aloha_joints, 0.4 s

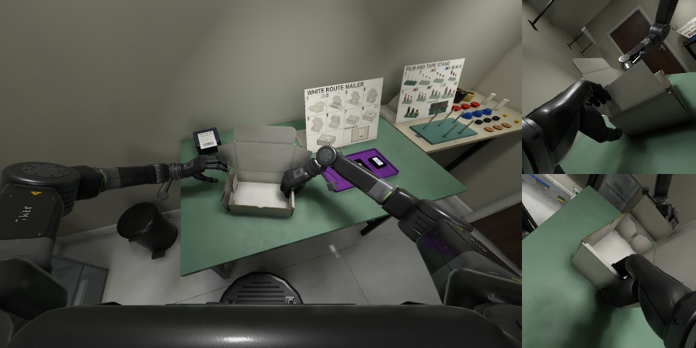R joints 47 34 -60 78 92 -68 -69, 449 -121 27, -1 4 -100, -12 99 4, 3, tips 17 37 124, 25 56 124, 4 53 124, -12 51 121, -28 54 109. L joints 73 42 -123 62 32 67 41, 494 162 98, 16 -76 -64, -12 62 -77, 62, tips 15 -8 124, 21 -85 125, 4 -85 125, -12 -86 122, -27 -88 110. Torso joints 358. Base. Head 0 52. Camera 71 1 643, 62 0 -79, 0 -100 0
[1.281, 0.730, -2.153, 1.075, 0.562, 1.172, 0.713, 0.65, 0.015, -0.008, 0.124, 0.021, -0.085, 0.125, 0.004, -0.085, 0.125, -0.012, -0.086, 0.122, -0.027, -0.088, 0.110, 0.821, 0.600, -1.040, 1.370, 1.608, -1.194, -1.211, 0.03, 0.017, 0.037, 0.124, 0.025, 0.056, 0.124, 0.004, 0.053, 0.124, -0.012, 0.051, 0.121, -0.028, 0.054, 0.109, 0.358, 0.000, 0.000, 0.000, -0.001, 0.900]

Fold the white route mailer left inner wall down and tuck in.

[1.326, 0.597, -2.175, 0.963, 0.389, 1.245, 0.844, 0.65, 0.015, -0.008, 0.124, 0.021, -0.085, 0.126, 0.004, -0.085, 0.125, -0.012, -0.086, 0.122, -0.028, -0.089, 0.110, 0.820, 0.599, -1.040, 1.368, 1.609, -1.195, -1.214, 0.00, 0.014, 0.066, 0.110, 0.020, 0.040, 0.117, 0.005, 0.046, 0.121, -0.012, 0.048, 0.120, -0.028, 0.054, 0.109, 0.358, 0.000, 0.000, 0.000, 0.001, 0.899]
